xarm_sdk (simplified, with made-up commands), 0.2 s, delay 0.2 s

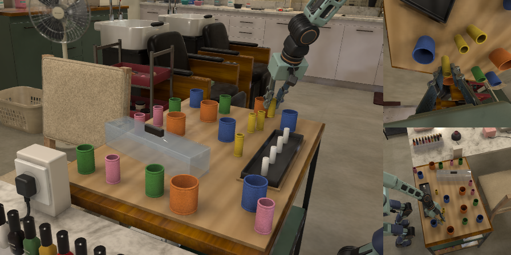R 482 -254 87, 29 -36 -89, 77 63 0, 22. Base. Camera 231 885 443, 40 -84 -37, -90 -44 4
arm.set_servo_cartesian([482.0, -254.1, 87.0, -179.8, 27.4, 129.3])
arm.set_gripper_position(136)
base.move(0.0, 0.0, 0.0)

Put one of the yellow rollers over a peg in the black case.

arm.set_servo_cartesian([443.8, -191.5, 129.7, -179.8, 27.4, 122.6])
arm.set_gripper_position(0)
